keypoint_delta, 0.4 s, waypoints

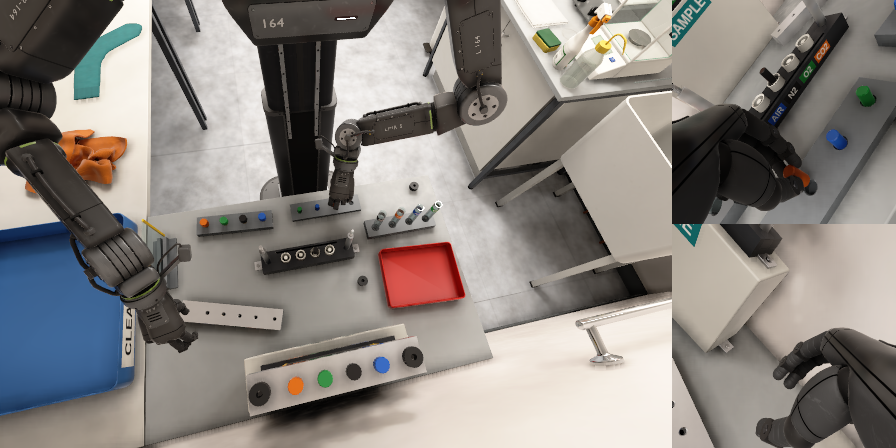R -242 637 32, 0 100 0, 36 0 -93, 36, tips 12 15 104, 20 64 106, 6 64 105, -8 34 55, -18 33 50. L 55 781 377, 0 100 -3, 14 3 99, 5, tips 13 -31 104, 20 -48 105, 5 -47 105, -8 -34 51, -18 -34 46. Base. Camera 829, 7 93 36, 100 -8 0

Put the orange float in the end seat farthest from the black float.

R500500500499500504502500496t500500500i500500500m500500500r500500500l500500499 L448467435500500493501500502t501492497i499505498m500503499r500500497l500500497 B500500500
